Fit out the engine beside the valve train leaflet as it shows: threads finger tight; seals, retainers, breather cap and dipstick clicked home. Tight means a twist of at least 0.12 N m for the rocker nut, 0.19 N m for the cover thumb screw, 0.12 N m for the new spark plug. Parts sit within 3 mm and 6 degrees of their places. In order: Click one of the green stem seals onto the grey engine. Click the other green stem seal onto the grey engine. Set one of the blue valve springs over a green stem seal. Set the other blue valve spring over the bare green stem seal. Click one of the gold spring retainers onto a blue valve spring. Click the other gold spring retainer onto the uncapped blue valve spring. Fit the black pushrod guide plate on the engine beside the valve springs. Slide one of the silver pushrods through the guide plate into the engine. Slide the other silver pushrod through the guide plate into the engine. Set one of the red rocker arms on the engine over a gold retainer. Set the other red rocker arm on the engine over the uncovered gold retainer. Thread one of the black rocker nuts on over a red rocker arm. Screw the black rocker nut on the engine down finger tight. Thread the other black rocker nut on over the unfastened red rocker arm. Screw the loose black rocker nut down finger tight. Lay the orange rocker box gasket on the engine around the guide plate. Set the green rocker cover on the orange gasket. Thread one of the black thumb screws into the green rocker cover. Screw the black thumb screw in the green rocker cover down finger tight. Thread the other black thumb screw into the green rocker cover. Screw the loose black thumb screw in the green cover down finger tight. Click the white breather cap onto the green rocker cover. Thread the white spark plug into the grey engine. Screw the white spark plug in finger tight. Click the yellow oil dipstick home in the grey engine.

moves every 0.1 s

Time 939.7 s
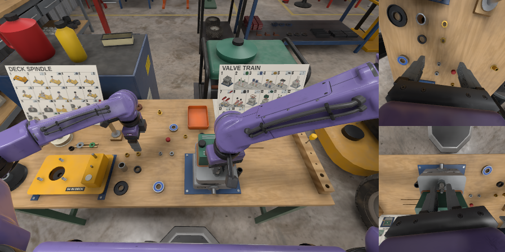C553 R525627303500600500402500481024e583516279 L449647341500600500499500600080e387581286

R523458510502495500516e540498472
R538468516502494500500
R552481522503492501500
R563494526503491501500
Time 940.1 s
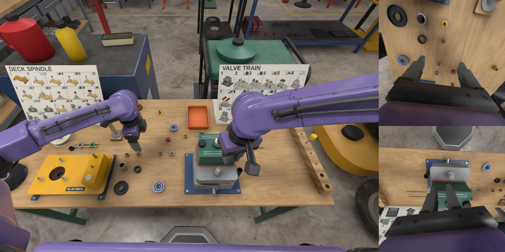C553 R534615308499600503403500475026e597516270 L449647341500600500499500600080e387581286

R568503528503491501500e555530476
R571509529504491500500e553535476
R571513529504491500500e550540477
R571515529504490500500e545542476
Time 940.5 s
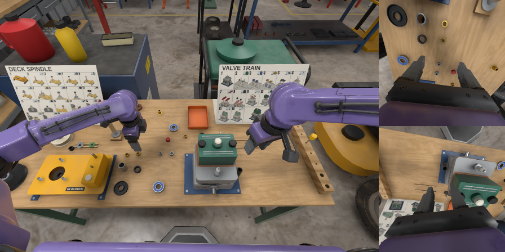C553 R555617317496600507406499466040e614526262 L449647341500600500499500600080e387581286

R571516529504489500500e540544477
R571516529504489501500e536545476
R571516529505489501500e531546477
R571517529505489501500e526545480
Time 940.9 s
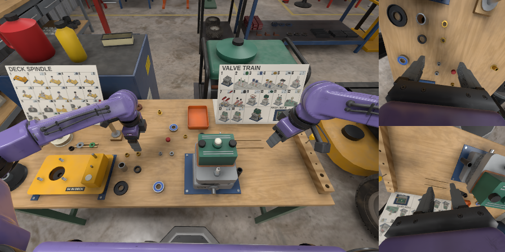C553 R577621326493599510411499455040e626541255 L449647341500600500499500600080e387581286

R571517529505488501500e520543484
R571517529504489501500e515537489
R572517529504489501500e510530494
R572516529504490501500e505521502
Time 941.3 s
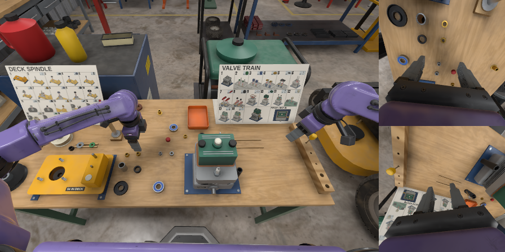C553 R598626335489598514417499444040e632553251 L449647341500600500499500600080e387581286

R572517529504490501500e501512509
R571518528503491501500e498507516
R570520528503491502500
R569523528504491502500
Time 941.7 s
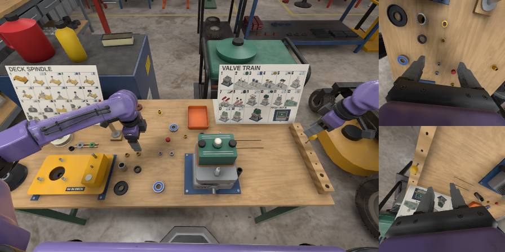C553 R620631344485598516423499436040e632556255 L449647341500600500499500600080e387581286

R561527525504491502500
R549531520504492501500
R533530514503494500500
R518524508
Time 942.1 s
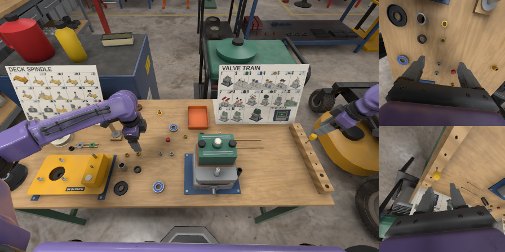C553 R636640351481597517430499429040e629558265 L449647341500600500499500600080e387581286

R508517504
R503510501
R501506500
hold
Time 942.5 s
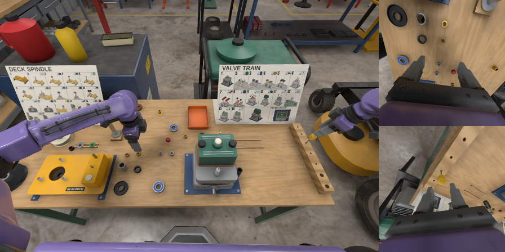C553 R638644352481597518430500428040e628560267 L449647341500600500499500600080e387581286

hold
hold
hold
R500509499
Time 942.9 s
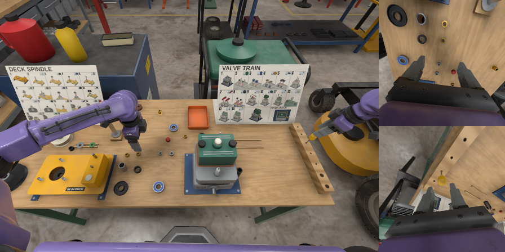C553 R638645352482597518430500428040e628560267 L449647341500600500499500600080e387581286

R500518498
R500526498
R500527499
R500522500
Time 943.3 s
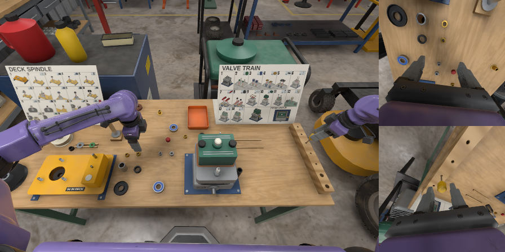C553 R638652352482597518430500428040e627562269 L449647341500600500499500600080e387581286

R500515500
hold
hold
hold
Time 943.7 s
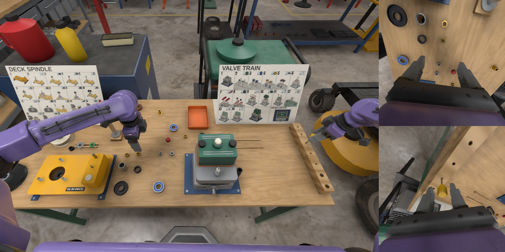C553 R638655352482597518430500428040e627564270 L449647341500600500499500600080e387581286

R500500500500500500460
hold
hold
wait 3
R499490499
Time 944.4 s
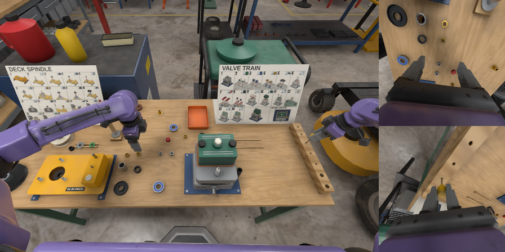C553 R638655352482597518430500428023e627564270 L449647341500600500499500600080e387581286

R499479499
R499466499
R498458499500499500500e505488485
R492457496500497500500e507491482
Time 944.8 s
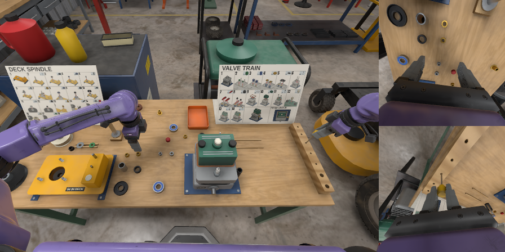C553 R638647352482597518430501428023e628560267 L449647341500600500499500600080e387581286

R483460492500494501500e508493479
R467466486500491501500
R453471480499488500500
R441476474499486500500
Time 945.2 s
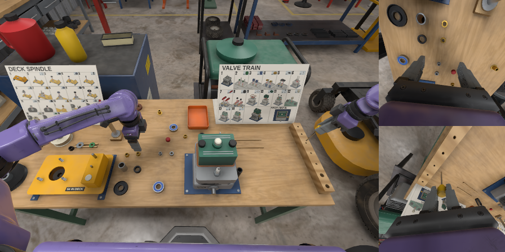C553 R630635348480597517436500423023e631558259 L449647341500600500499500600080e387581286

R435479471499485500500
R432483470500485501500
R432485470500484501500
R432486470500483501500
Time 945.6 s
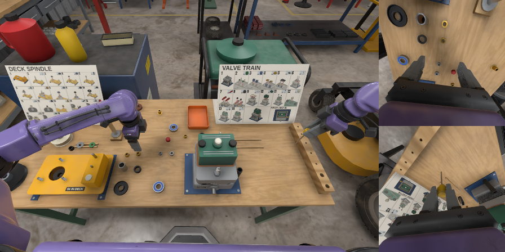C553 R610629339478597514449501414023e634561250 L449647341500600500499500600080e387581286

R432486470499482500500
R431486469499481500500e501502497
R431487469499481500500e499496503
R431487468499482501500e498490505
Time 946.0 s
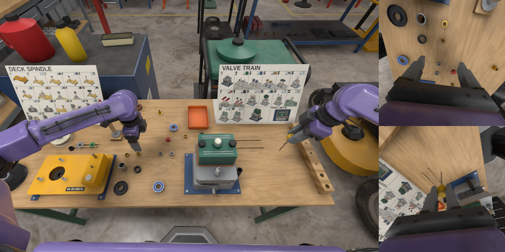C553 R589625330476597509467501406023e634562248 L449647341500600500499500600080e387581286

R432487468500483501500
R432488468500483501500
R432489469500484501500
R433493469499485501500
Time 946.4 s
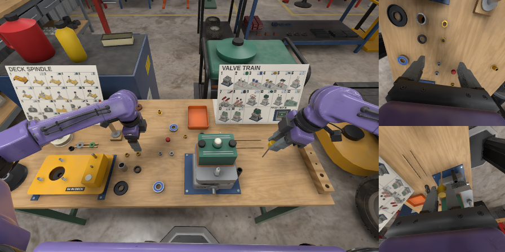C553 R568621321475597505484501401023e632555252 L449647341500600500499500600080e387581286

R437499471499486501500
R450509476499487501500
R464516483499489501500
R480518490
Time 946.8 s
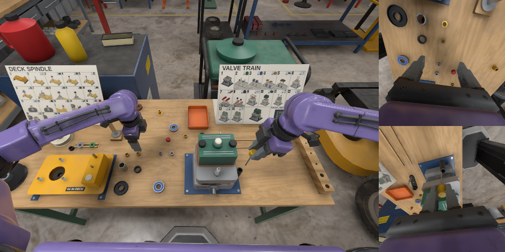C553 R552622313475597501498500400023e627546260 L449647341500600500499500600080e387581286

R490517495
R496512498
R499508499
hold
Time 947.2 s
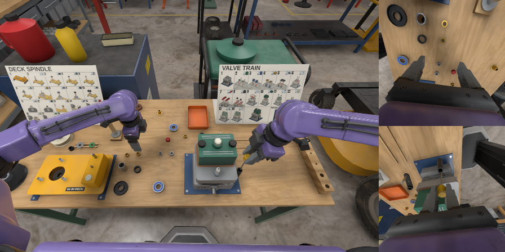C553 R549626312474597499501500400023e626545263 L449647341500600500499500600080e387581286

hold
hold
hold
R500502500
R500505501
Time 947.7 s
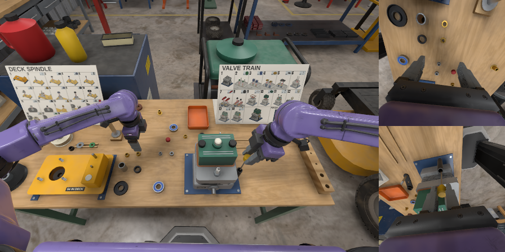C553 R549627312474597499501500400023e626546263 L449647341500600500499500600080e387581286

R500511501e501506504
R500517501
R500525501
R500532500501500500500
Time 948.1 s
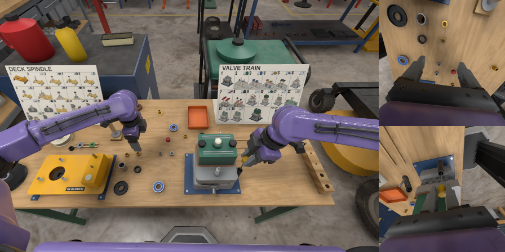C553 R549633312474597499501499400023e625547265 L449647341500600500499500600080e387581286

R500536500
R500537500
R500534500
R500529500
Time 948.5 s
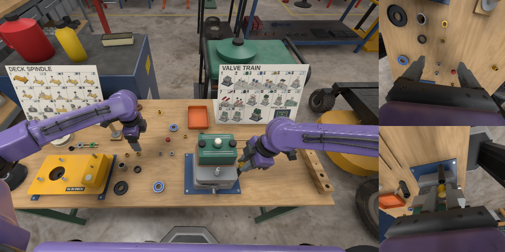C553 R549644312474597500501500400023e624549270 L449647341500600500499500600080e387581286

R500521499
R500514500
R500508500
R500505500
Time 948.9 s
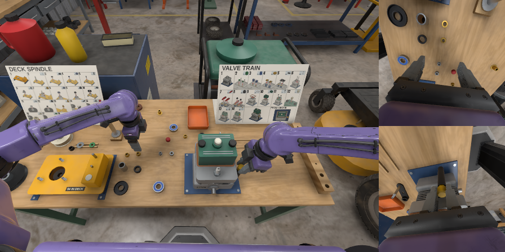C553 R549648312474597500501500400023e623551273 L449647341500600500499500600080e387581287

hold
hold
hold
hold
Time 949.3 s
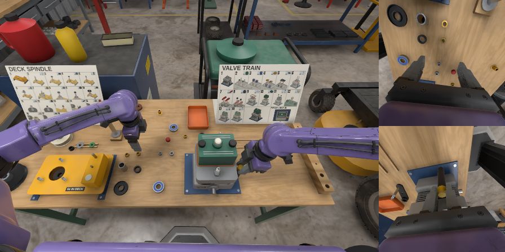C553 R549649312474597500502500400023e623551273 L449647341500600500499500600080e387581286

R499503499
R498506498e499505503
R498508498
R498508499
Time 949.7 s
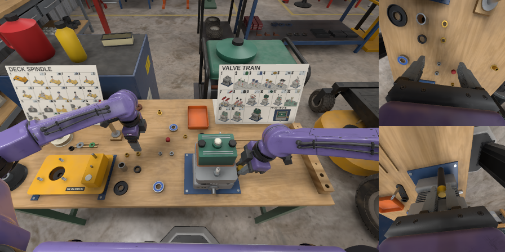C553 R549649312474597501501501400023e622551273 L449647341500600500499500600080e387581286

R498511499
R498512499
R498512499
hold
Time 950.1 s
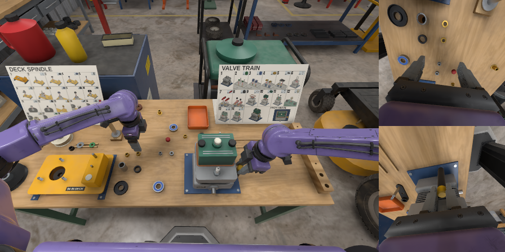C553 R549650312474597501502501400023e622552274 L449647342500600500499500600080e387581287

R498508499
R499504499
R499500499
R498497499
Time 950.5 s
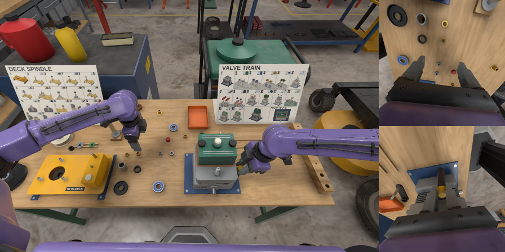C553 R549650312474597500501501400022e623552273 L449647341500600500499500600080e387581286

hold
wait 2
R498497499
hold
hold
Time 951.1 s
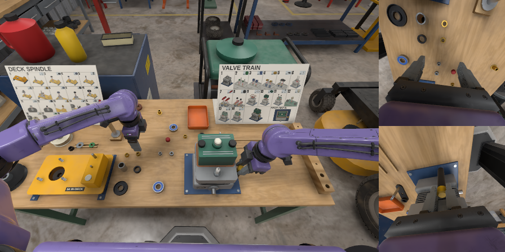C553 R549650311474597500501501400022e622551273 L449647341500600500499500600080e387581286

R498497499499500500512
hold
hold
hold
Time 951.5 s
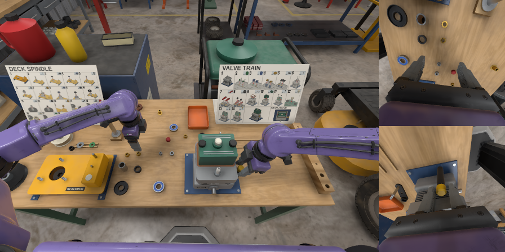C553 R549649311474597500501500400034e623551273 L449647341500600500499500600080e387581286

R501496500
R501487500
R501476500
R501466499
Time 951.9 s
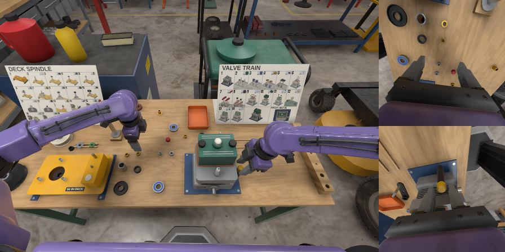C553 R549645311474597500501500400034e623550271 L449647341500600500499500600080e387581286

R506460500500500498540e508492479
R516460501500500495540
R530461503500500491540
R544463504500500488512
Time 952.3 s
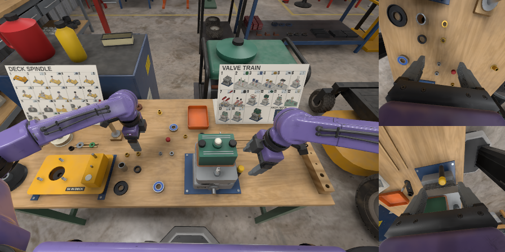C553 R555632312480598500501500400080e626547264 L449647341500600500499500600080e387581286

R552465505500499486500
R556467505500499485500e511504471
R550472505499500486500e510510479
R540478504499500488500e508515487
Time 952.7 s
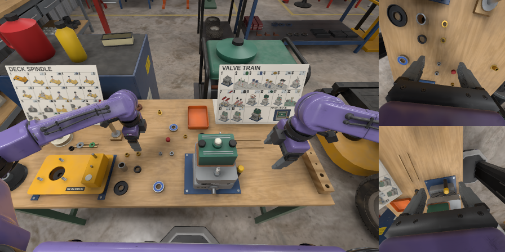C553 R571622314494600501502501400080e630549254 L449647341500600500499500600080e387581286

R527486503499500491500e505512494
Re503507497
hold
hold
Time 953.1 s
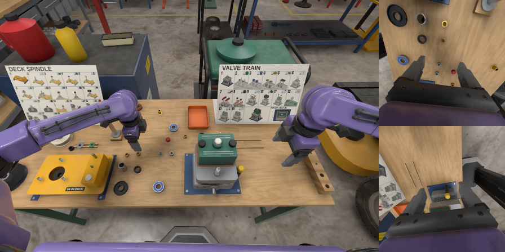C553 R576620314500600500502500400080e631552252 L449647341500600500499500600080e387581286

hold
hold
hold
hold
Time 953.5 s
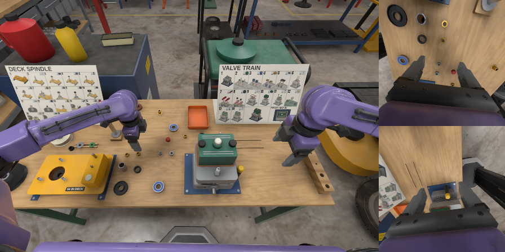C553 R576620314500600500502500400080e631552252 L449647341500600500499500600080e387581286

hold
hold
hold
hold
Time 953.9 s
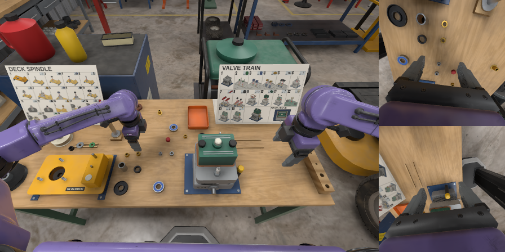C553 R576620314500600500502500400080e631552252 L449647341500600500499500600080e387581286

done
